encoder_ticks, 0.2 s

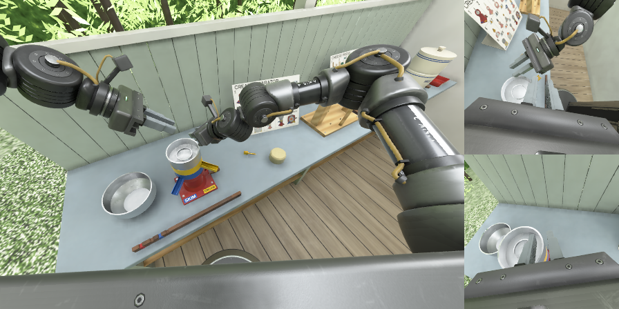R joints 98 11 -104 111 -32 -35 -57, 542 112 1059, 50 65 -57, 79 -61 0, 22. L joints 119 56 -97 133 -44 14 -70, 443 148 1177, 22 -68 -70, -95 -32 1, 17. Torso joints 758. Base. Camera 125 -2 1448, 62 -3 -78, -4 -100 0
3166,2177,862,3310,1686,1655,1404,22,3400,2682,939,3558,1542,2204,1251,17,758,0,0,2048

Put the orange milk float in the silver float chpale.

3166,2180,862,3310,1686,1657,1403,22,3400,2680,939,3558,1542,2203,1252,17,758,0,0,2024
